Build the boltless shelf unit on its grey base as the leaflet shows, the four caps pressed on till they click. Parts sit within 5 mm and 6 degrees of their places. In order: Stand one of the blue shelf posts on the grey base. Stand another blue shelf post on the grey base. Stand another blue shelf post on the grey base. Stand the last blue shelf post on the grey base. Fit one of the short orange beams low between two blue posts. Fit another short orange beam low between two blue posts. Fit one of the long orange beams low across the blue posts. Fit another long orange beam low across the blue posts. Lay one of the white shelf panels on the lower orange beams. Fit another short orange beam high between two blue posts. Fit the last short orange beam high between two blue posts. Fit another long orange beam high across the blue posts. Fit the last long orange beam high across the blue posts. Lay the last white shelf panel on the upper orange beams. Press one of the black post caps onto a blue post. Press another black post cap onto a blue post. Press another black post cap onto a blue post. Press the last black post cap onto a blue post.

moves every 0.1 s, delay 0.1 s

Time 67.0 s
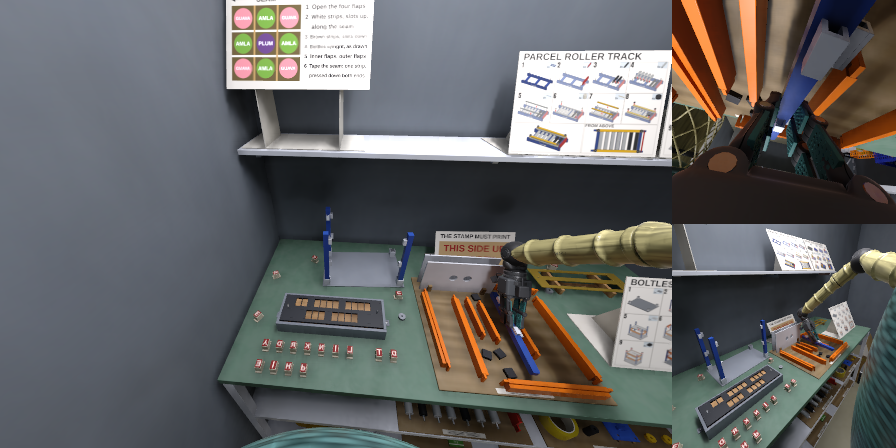C536 R650680359494583444600501491020e656549303

R462459511524484493500
R459456516526485492500
R458454522528487489500
R459453527529489486500
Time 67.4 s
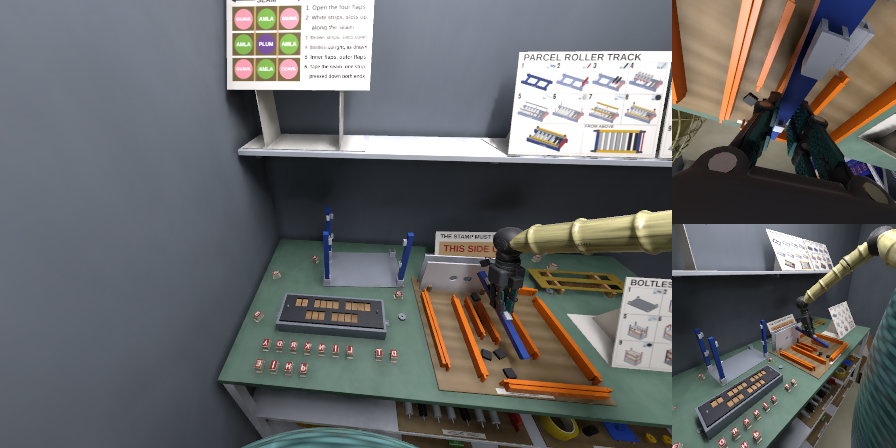C536 R635663364513596476599490513020e657530290

R461453533529492484500e469453501
R465454539528496482500e460458514
R469455545528501480500e452465527
R472457549527506479500e445474539
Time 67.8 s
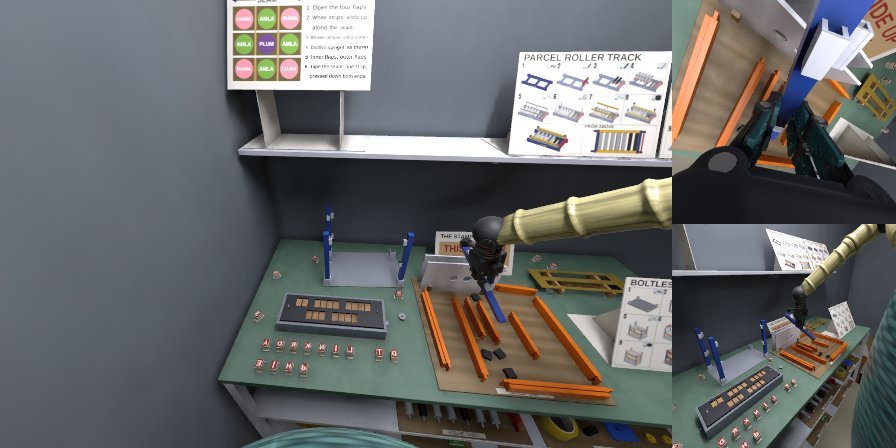C536 R619643377536591520591461514020e645510290

R474461554526511479500
R476468557526515480500
R476476560526519484500
R475483562527523488500
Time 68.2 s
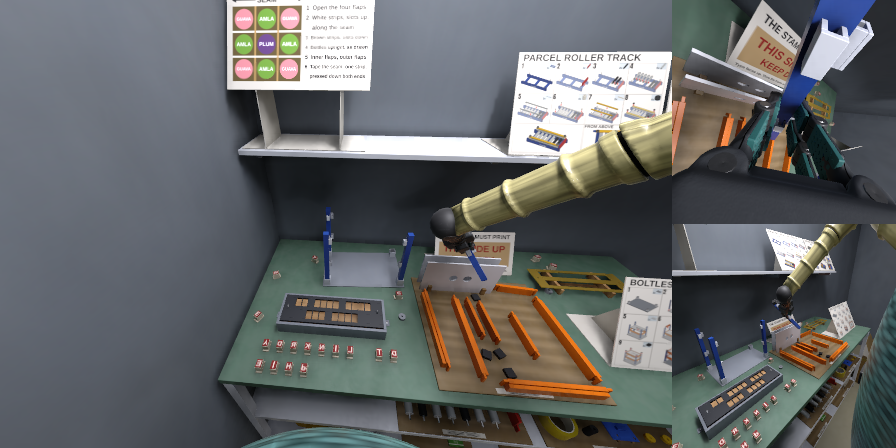C536 R609627399565563543575436482020e620502308

R473491561526526492500
R469499560525528495500
R465507556523529500500
R462514551522528504500
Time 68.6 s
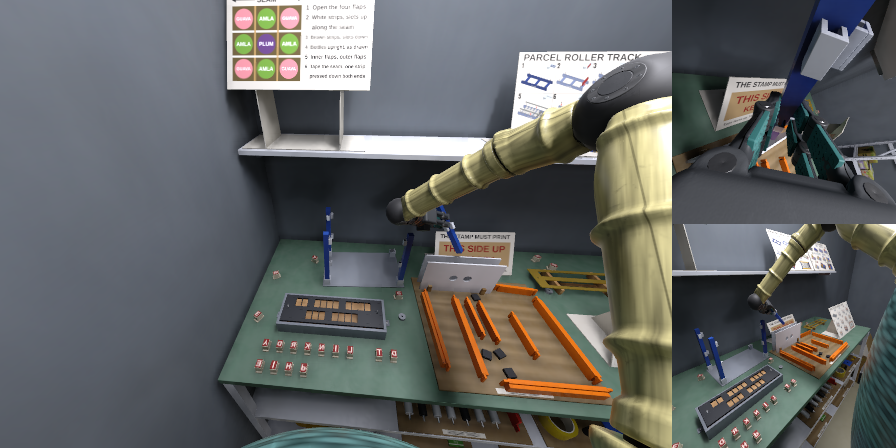C536 R597622425586540533551444435020e594515333

R461520547521527508500
R460527543520525512500
R460532540520523514500
R460537536519521516500
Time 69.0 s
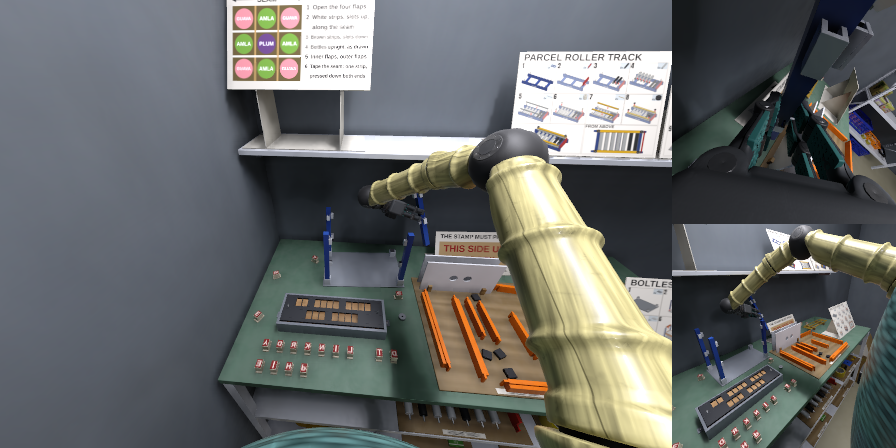C536 R581630446590544508522473406020e575541349

R463539530517518516500
R476538518511511511500
R489532507506505506500
R498519501
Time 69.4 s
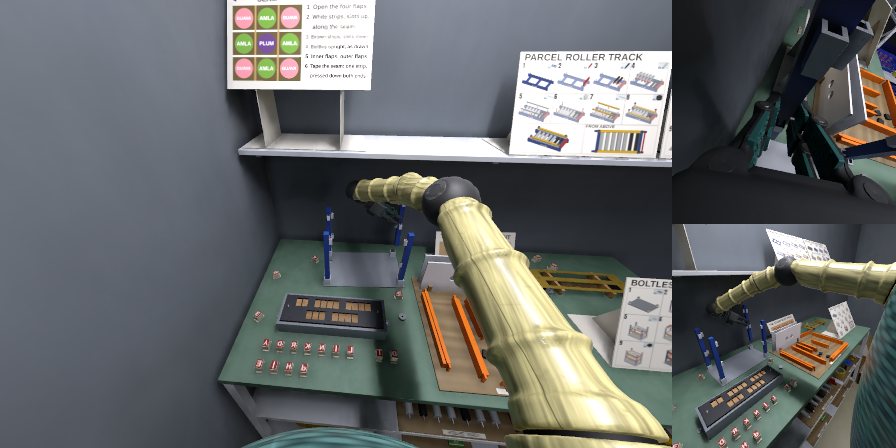C536 R566645458580560498500497400020e562565356

R501508499
hold
hold
hold
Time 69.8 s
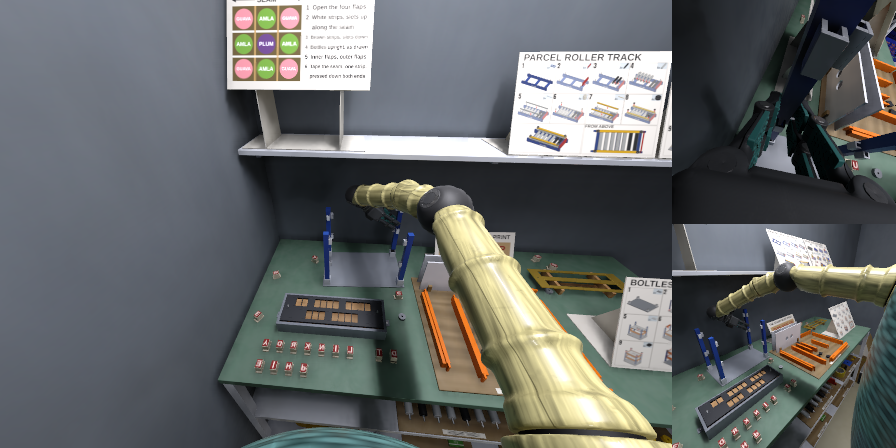C536 R565651459578562498498499400020e561569356

hold
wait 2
R499501500
R500504500
R500505500
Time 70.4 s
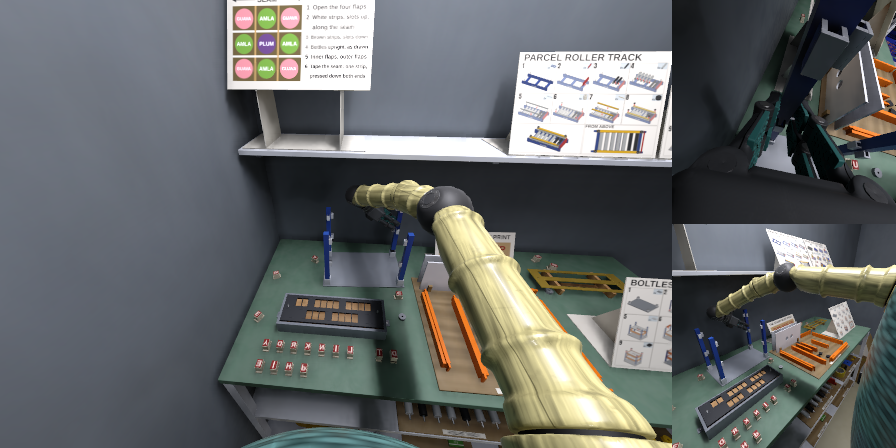C536 R565651459578562498498499400020e561569356

R500505500
R500505499
R500505499
R500505499
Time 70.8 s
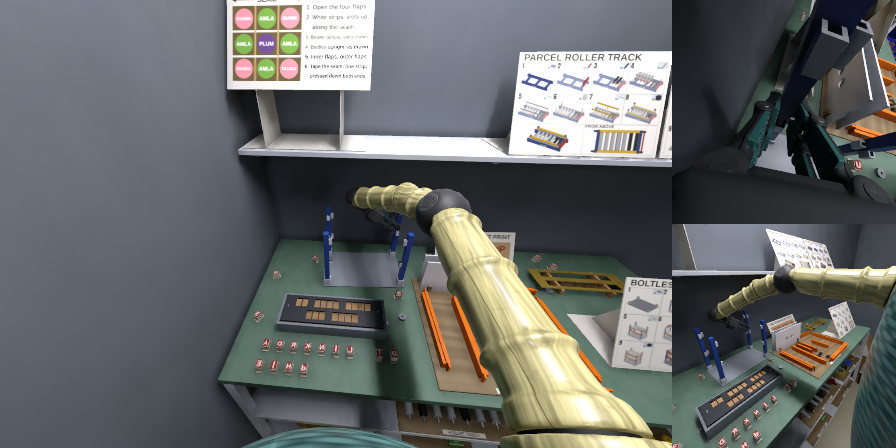C536 R566654459578562498498499400020e560571357

R499505500
R499505500
R499505500
R500505500
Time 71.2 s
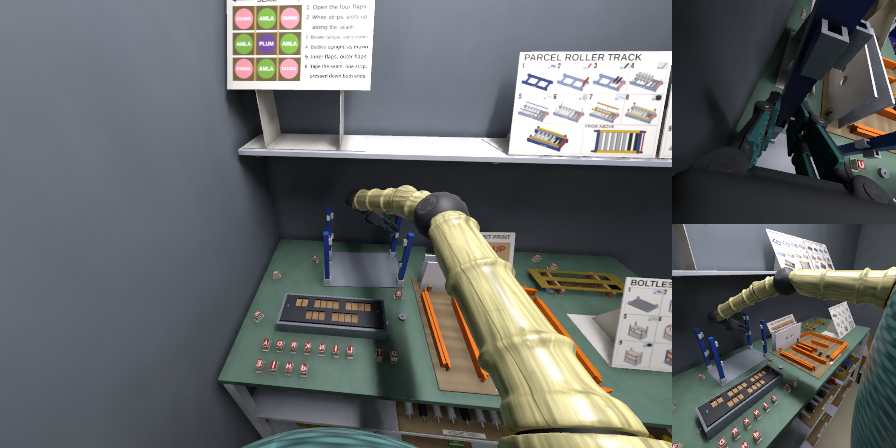C536 R566656459578562498498499400020e560573357

R500505499
R500505499
R500505500
R500505500
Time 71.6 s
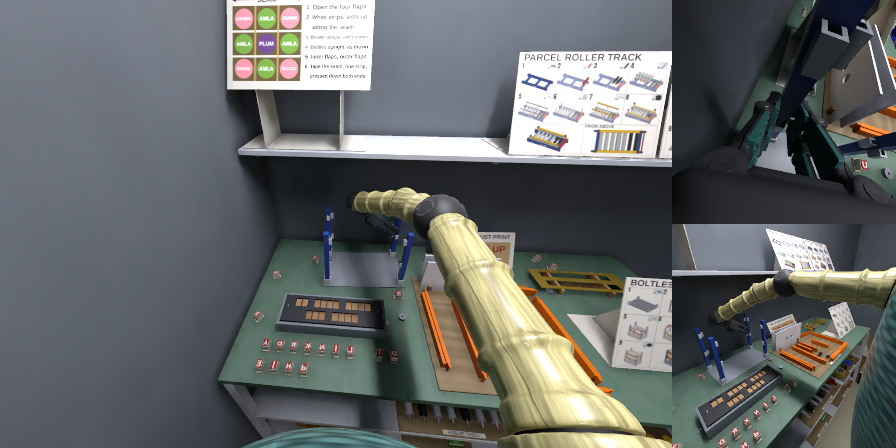C536 R566659459578562498498499400020e560575357

R499505499
R499505499
R499504500
R500504500
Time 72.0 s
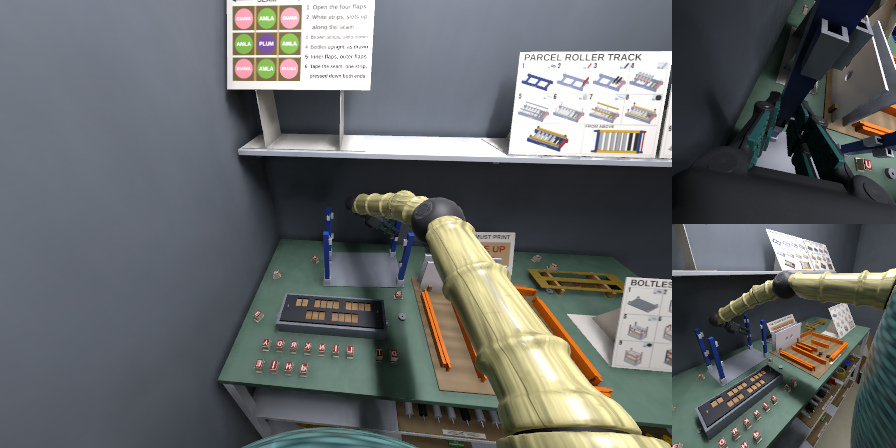C536 R566662459578562498498499400020e559577357

R500504500
hold
hold
R500501500500500500518
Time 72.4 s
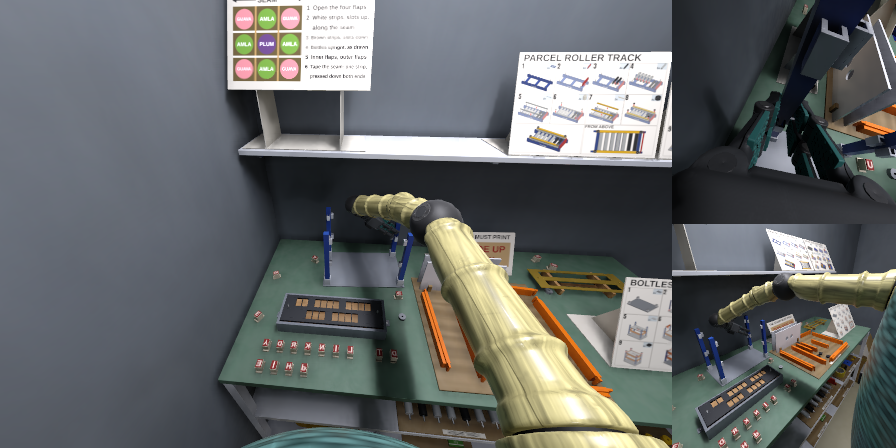C536 R566662459579562498498499400020e559578357

R500499500
hold
hold
hold
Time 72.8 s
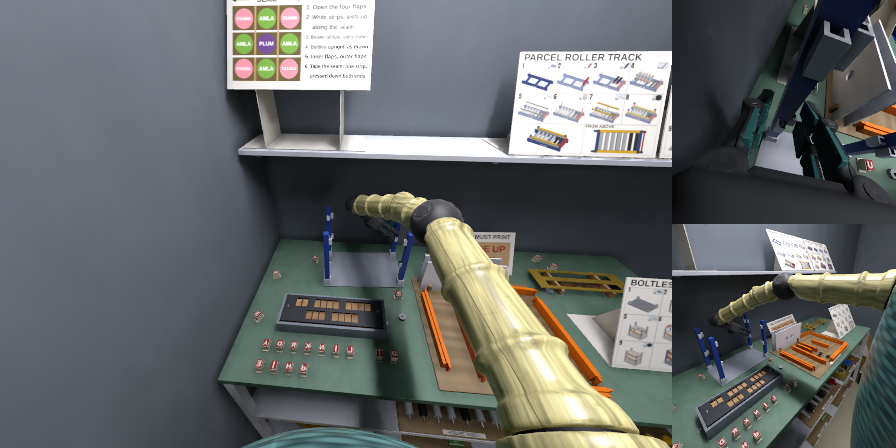C536 R566662459579562498498499400038e559578357

hold
hold
hold
R491492500
R481485499
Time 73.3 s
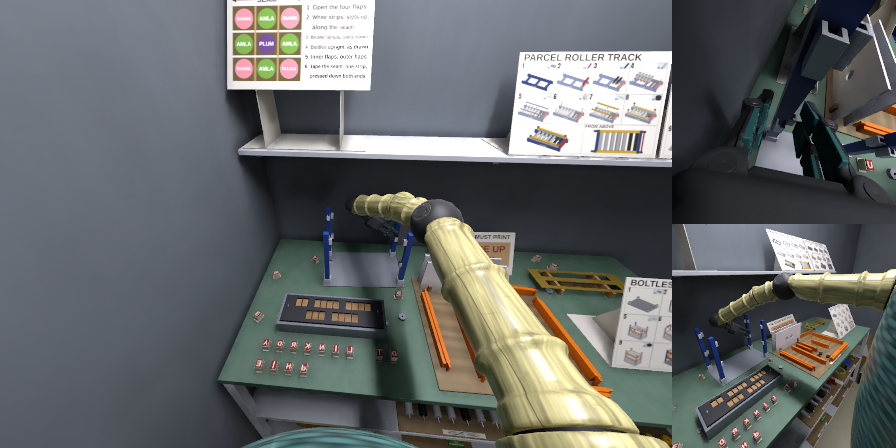C536 R566662459579562498498499400038e559578357

R472481491499498500500
R470482482499496500497
R476490469498492500500
R484499458496489500500
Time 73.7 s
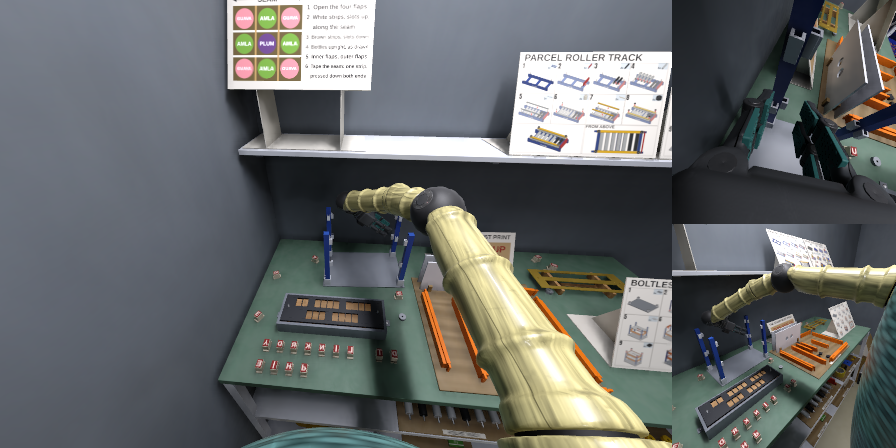C536 R554655454579562501503499400035e557570357

R490504451495488501500
R493506445494486502500e530458489
R497507441493483502495e530459487
R504509436491481502500
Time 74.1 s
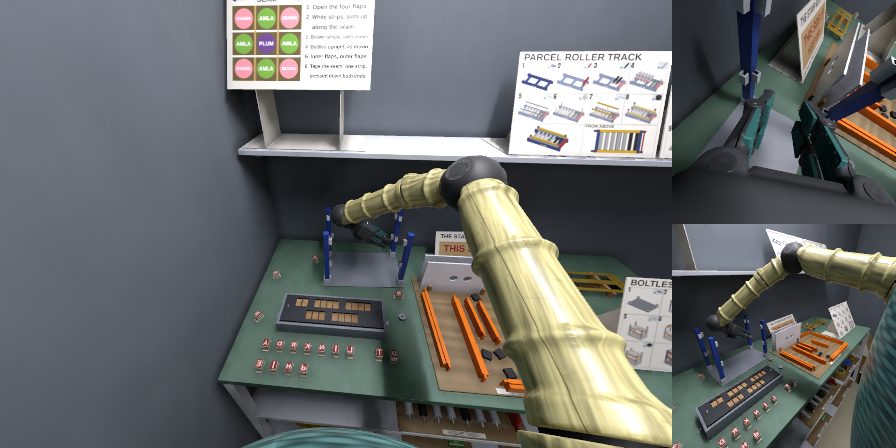C536 R550656433577563514524492403032e568551353

R512510435490479503500
R523511438489478504500
R533511441487477504500
R541511447487478505500
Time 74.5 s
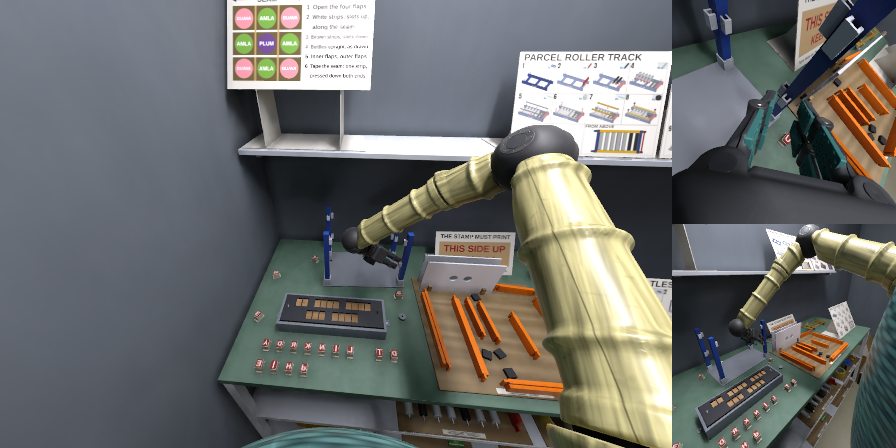C536 R556660406567568529554481418030e585536345

R548512452487478506500
R555512460486479506500
R559511466486479505500
R562510472487480505500
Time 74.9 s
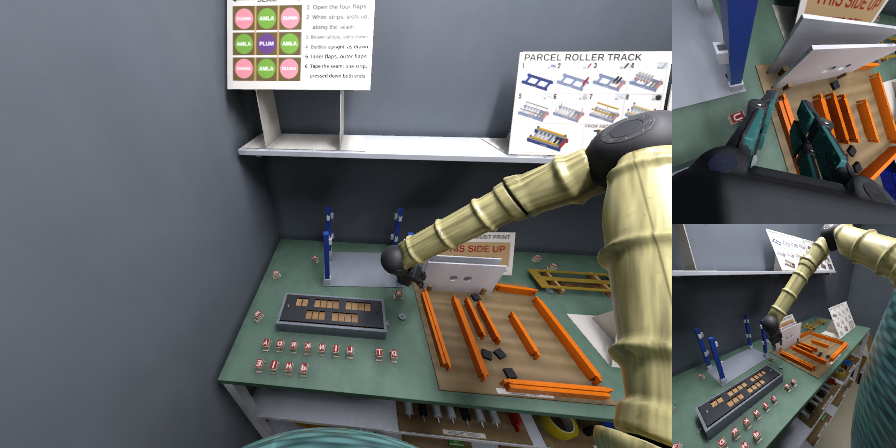C536 R577665387551579534579474444030e612528332

R563509475487481506500
R564508478487482506500
R565508479488483505500
R563508479488485505500
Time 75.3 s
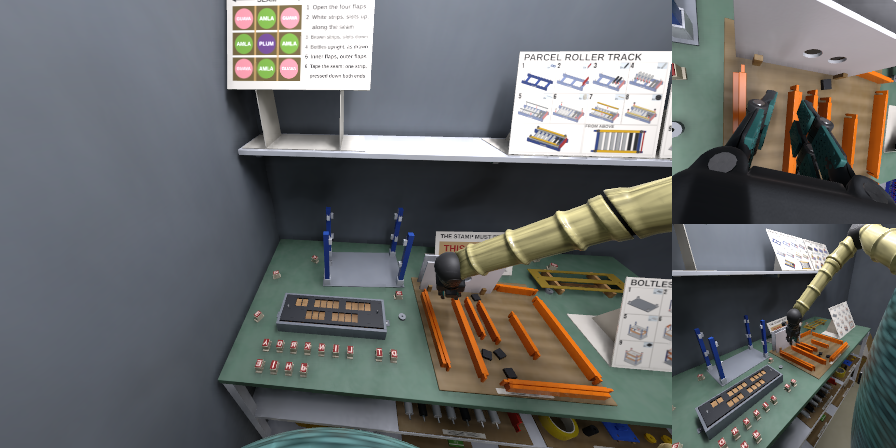C536 R605669377534589531593473475030e640526310

R563508478488487506500
R563507477488489507500
R562506475488493508500
R562506473488497509500e532512454
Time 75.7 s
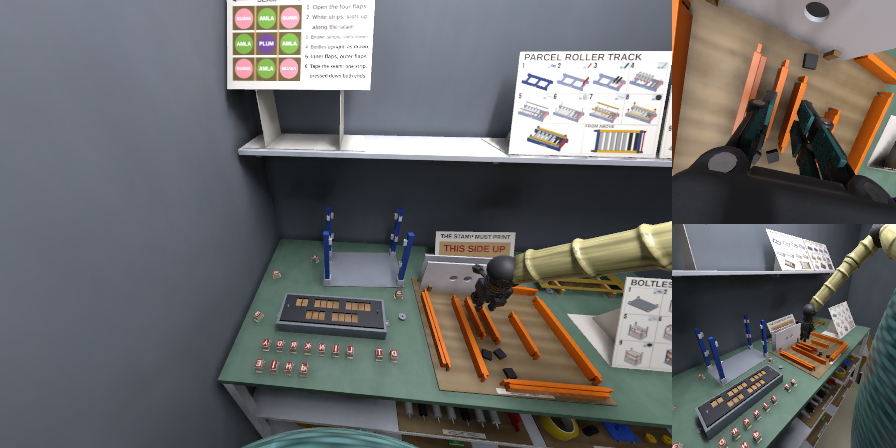C536 R632673368520596521598481496030e655525289

R560506471489500510500
R559508469489504511500
R552510472490506510500
R534520480492505506500
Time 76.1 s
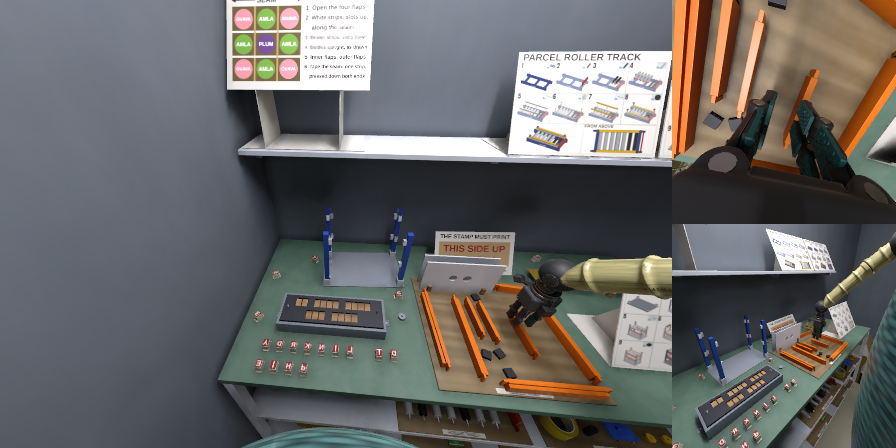C536 R657676356504600506600497496030e669534269

R515525491496502503500
R503518498498501500500
R498507500
hold
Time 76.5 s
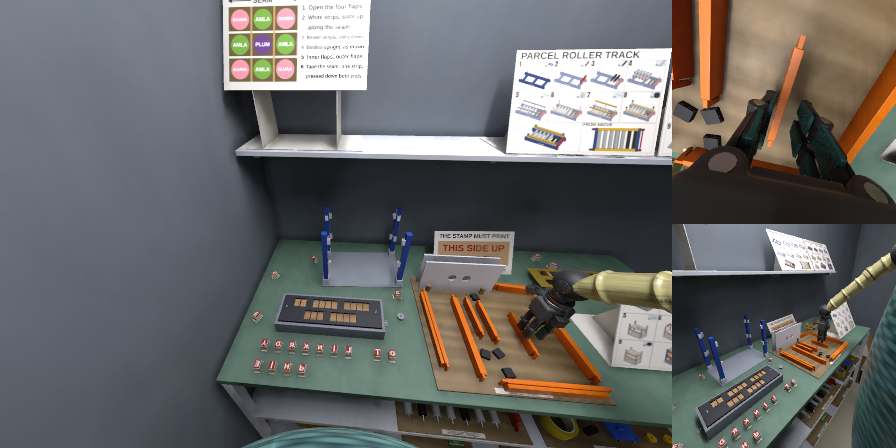C536 R662685351499600500600501492030e671543264

hold
hold
hold
hold
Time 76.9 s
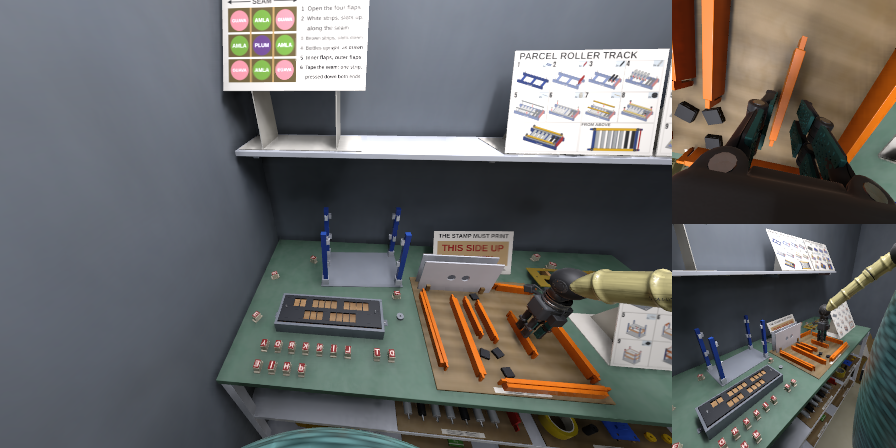C536 R662684352499600500600501492030e670542266

R500501499
hold
hold
R504503499
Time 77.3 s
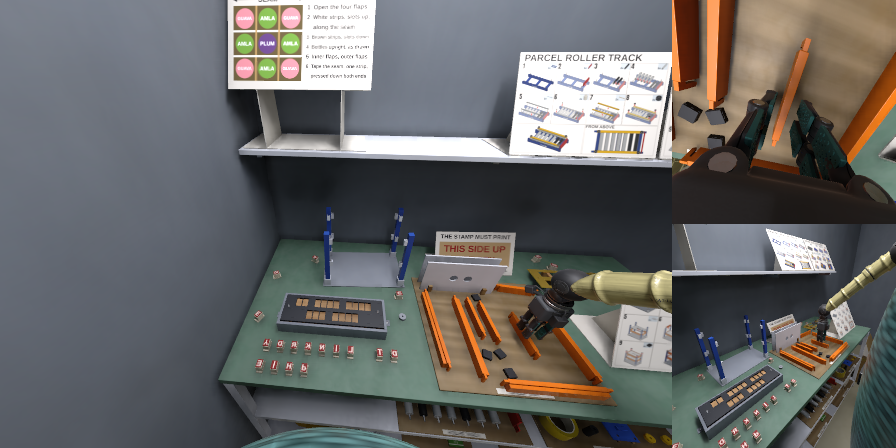C536 R665684352500600500600500492030e675543265

R504503499
hold
R498499500
hold
